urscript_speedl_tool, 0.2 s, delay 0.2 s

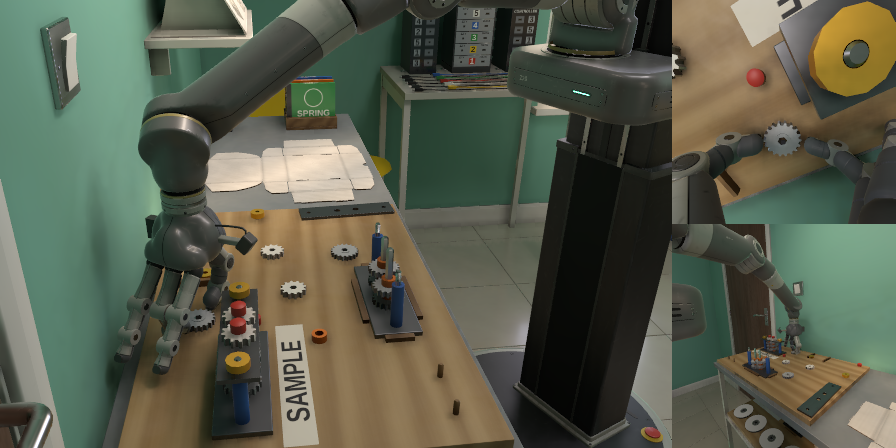R -201 524 784, 1 100 0, -39 1 -92, 49, tips 0 -37 158, 30 124 157, 0 35 161, -30 124 157. Base. Camera 555, 0 43 90, 100 0 0

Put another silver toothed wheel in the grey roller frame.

speedl(in_tool([0.000, 0.000, 0.000, 0.00, 0.00, 0.00]), a=5)
rq_move(184)
set_thumb([0.000, 0.024, -0.005])
set_index([0.000, 0.000, 0.000])
set_middle([0.000, -0.025, -0.006])
set_ring([0.000, 0.000, 0.000])
set_base([0.000, 0.000, 0.00])
